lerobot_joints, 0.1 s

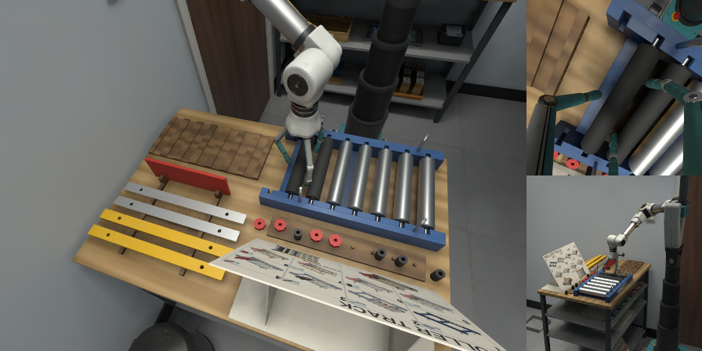R joints 78 40 -119 103 69 -58 -18, 510 -181 43, 0 -1 -100, 0 100 -1, 99, tips 0 -31 199, 60 33 200, -59 32 200. Torso joints 528. Base. Camera 983 -86 683, -52 -24 -82, -32 95 -7
{"j1.pos": 77.9, "j2.pos": 39.6, "j3.pos": -119.0, "j4.pos": 103.2, "j5.pos": 69.2, "j6.pos": -57.9, "j7.pos": -17.7, "grip.pos": 56, "thumb_x.pos": 0.0, "thumb_y.pos": -31.3, "thumb_z.pos": 199.1, "index_x.pos": 59.8, "index_y.pos": 32.7, "index_z.pos": 199.8, "middle_x.pos": -59.5, "middle_y.pos": 32.1, "middle_z.pos": 199.6, "t1.pos": 527.9, "forward.pos": 0.0, "left.pos": 0.0, "turn_left.pos": 0.0}

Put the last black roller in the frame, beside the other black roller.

{"j1.pos": 77.9, "j2.pos": 39.5, "j3.pos": -119.0, "j4.pos": 103.4, "j5.pos": 69.2, "j6.pos": -57.9, "j7.pos": -17.6, "grip.pos": 47, "thumb_x.pos": 0.0, "thumb_y.pos": -26.1, "thumb_z.pos": 199.2, "index_x.pos": 47.8, "index_y.pos": 28.7, "index_z.pos": 198.8, "middle_x.pos": -48.5, "middle_y.pos": 30.1, "middle_z.pos": 198.6, "t1.pos": 527.9, "forward.pos": -0.1, "left.pos": 0.1, "turn_left.pos": 0.0}
